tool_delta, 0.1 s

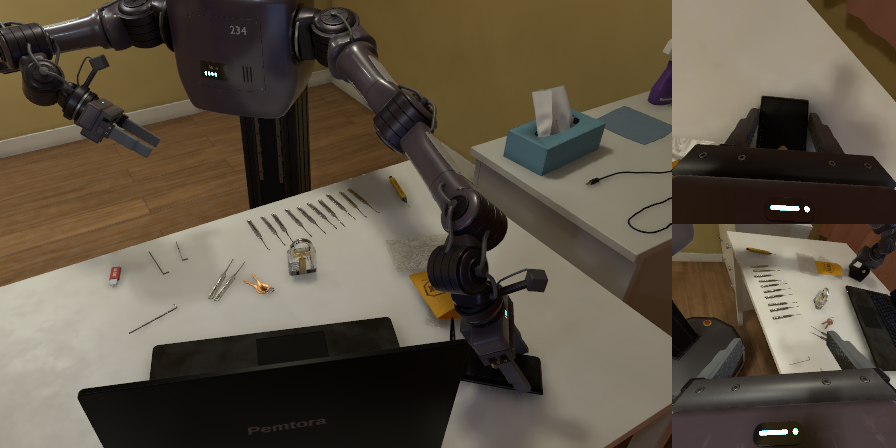R -356 541 976, 82 57 -7, 16 -34 -93, 110. L 282 706 583, 54 83 -12, -21 0 -98, 64. Camera 725, 0 60 80, 100 0 0

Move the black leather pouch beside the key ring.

R500500500500500500500 L500500500500500500495
